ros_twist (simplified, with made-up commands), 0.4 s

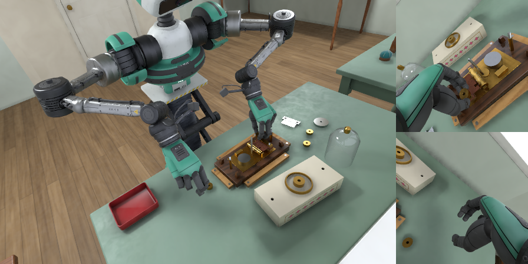R 577 -270 149, 0 -1 -100, 100 0 0, 38, tips 15 20 124, 23 74 125, 6 73 125, -10 40 66, -21 39 59. L 494 58 67, -1 -1 -100, -98 18 0, 16, tips 14 -30 124, 24 -60 126, 6 -61 125, -10 -42 56, -22 -42 51. Base. Camera 966 -426 674, -68 35 -64, 56 81 -16

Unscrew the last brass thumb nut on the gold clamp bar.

right_twist: {linear: {x: 0.000, y: 0.000, z: 0.000}, angular: {x: 0.00, y: 0.00, z: 0.00}}
right_gripper: {position: 0.038}
right_thumb: {thumb_x: 0.000, thumb_y: 0.000, thumb_z: 0.000}
right_index: {index_x: 0.000, index_y: 0.000, index_z: 0.000}
right_middle: {middle_x: 0.000, middle_y: 0.000, middle_z: 0.000}
right_ring: {ring_x: 0.000, ring_y: 0.000, ring_z: 0.000}
right_little: {little_x: 0.000, little_y: 0.000, little_z: 0.000}
left_twist: {linear: {x: -0.001, y: 0.001, z: 0.002}, angular: {x: 0.00, y: -0.01, z: 1.36}}
left_gripper: {position: 0.001}
left_thumb: {thumb_x: 0.000, thumb_y: 0.000, thumb_z: 0.000}
left_index: {index_x: 0.000, index_y: 0.000, index_z: 0.000}
left_middle: {middle_x: 0.000, middle_y: 0.000, middle_z: 0.000}
left_ring: {ring_x: 0.000, ring_y: 0.000, ring_z: 0.000}
left_little: {little_x: 0.000, little_y: 0.000, little_z: 0.000}
cmd_vel: {linear: {x: 0.000, y: 0.000}, angular: {z: 0.000}}
